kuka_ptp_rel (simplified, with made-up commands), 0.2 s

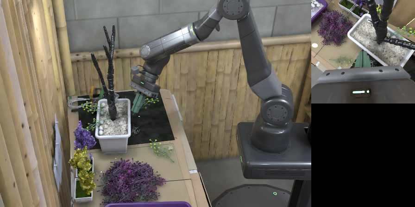R joints 11 33 87 41 48 96, 585 -40 889, 38 42 -82, 74 -67 0, 2. Torso joints 371. Base. Camera 475 1307 1906, 2 -81 -59, -100 -2 0

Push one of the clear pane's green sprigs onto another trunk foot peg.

PTP_REL {A1 0.11, A2 -0.80, A3 0.39, A4 -0.82, A5 -6.97, A6 9.39}
GRIP(0.1)
